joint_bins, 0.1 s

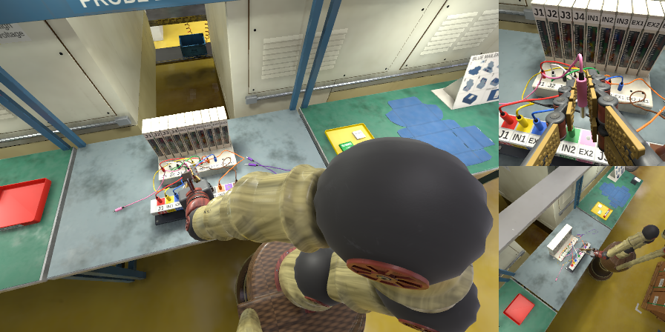R joints -56 -20 47 124 -116 43 -33, 434 298 284, 85 17 -51, 22 -97 5, 12. Torso joints 248. Base. Camera 39 177 924, 50 -12 -85, -23 -97 0

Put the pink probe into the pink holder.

119 138 152 116 121 160 156 14 128 128 128 128
